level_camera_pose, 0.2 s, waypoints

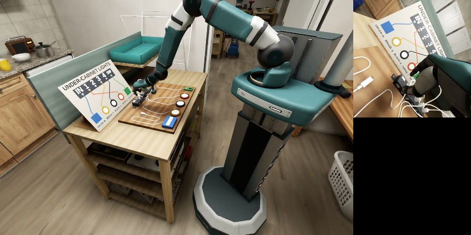R -236 523 882, -16 94 31, -96 -22 18, 20, tips 15 22 124, 15 71 125, 6 43 74. Base. Camera 644, -1 62 78, 100 2 0
R441631470484594531404478518020t500500500i500500500m500500500 B500500500

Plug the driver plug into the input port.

R443631468479595523409473530020
